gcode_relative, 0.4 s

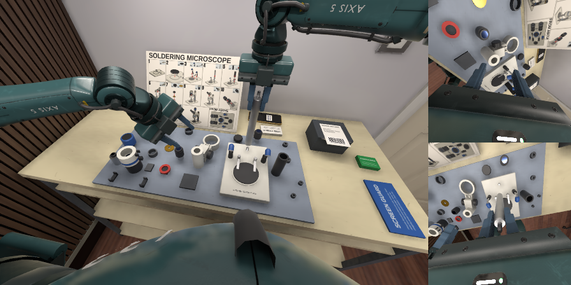R 499 -32 1096, 1 0 -100, -1 -100 0, 22. L 432 163 1017, 39 -36 -85, 68 -52 52, 56. Base. Head 10 46. Camera 109 14 1341, 68 12 -72, 17 -99 0

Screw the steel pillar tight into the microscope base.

T1 G91 G1 X11.7 Y-2.9 Z-3.5 A0.0 B0.0 C0.0 S0.0
T2 G91 G1 X-7.2 Y18.3 Z-21.2 A11.9 B-4.0 C-4.5 S56.5
